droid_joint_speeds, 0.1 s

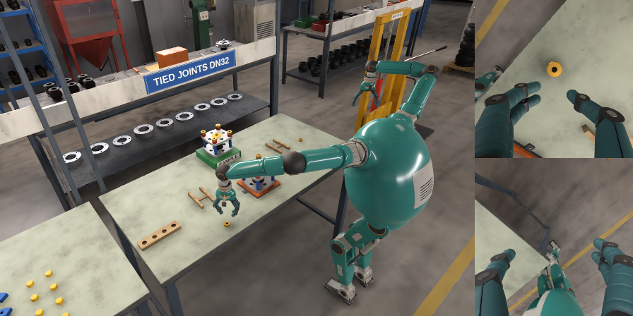R joints 30 123 -3 111 123 -87 156, 367 -412 221, 0 0 -100, -66 -75 1, 121, tips 0 -70 145, 12 68 146, -12 68 147. L joints 65 111 -79 67 -58 70 12, 329 718 59, 1 0 -100, 72 69 0, 40, tips 0 29 145, 12 -28 146, -12 -28 147. Torso joints 440. Base. Camera -565 1326 1111, 65 -50 -57, -63 -77 -5

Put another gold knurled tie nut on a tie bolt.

[0.00, 0.00, 0.00, 0.00, 0.00, 0.00, 0.00, 0.05, 0.000, 0.000, 0.000, 0.000, 0.000, 0.000, 0.000, 0.000, 0.000, -0.06, -0.08, -0.02, -0.19, 0.09, -0.01, 0.40, 0.68, 0.000, 0.000, 0.000, 0.000, 0.000, 0.000, 0.000, 0.000, 0.000, 0.000, 0.000, 0.000, 0.00]
